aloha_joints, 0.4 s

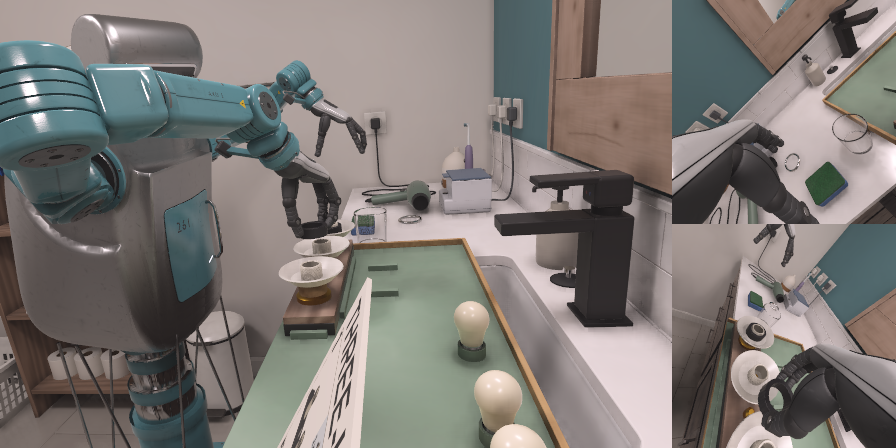R joints 132 53 -111 130 92 -49 28, 422 -118 158, 0 0 -100, 62 78 0, 42, tips 15 18 124, 24 75 125, 6 75 125. L joints 124 81 -83 129 -95 87 -132, 428 333 227, 0 0 -100, -100 0 0, 96, tips 15 12 123, 21 -106 124, 4 -106 125. Torso joints 257. Base. Camera 567 -836 368, -14 95 -28, 99 11 -9
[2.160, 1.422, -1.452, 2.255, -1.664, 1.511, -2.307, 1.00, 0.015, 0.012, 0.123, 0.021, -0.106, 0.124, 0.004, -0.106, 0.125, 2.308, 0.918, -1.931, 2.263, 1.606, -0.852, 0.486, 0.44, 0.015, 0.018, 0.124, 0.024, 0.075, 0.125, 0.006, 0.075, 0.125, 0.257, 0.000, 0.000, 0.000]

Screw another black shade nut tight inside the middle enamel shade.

[2.160, 1.421, -1.452, 2.255, -1.664, 1.511, -2.307, 1.00, 0.015, 0.012, 0.123, 0.021, -0.106, 0.124, 0.004, -0.106, 0.125, 2.264, 0.720, -1.939, 2.235, 1.452, -0.795, 0.725, 0.29, 0.017, 0.040, 0.120, 0.022, 0.064, 0.123, 0.006, 0.063, 0.122, 0.256, 0.000, 0.000, 0.000]
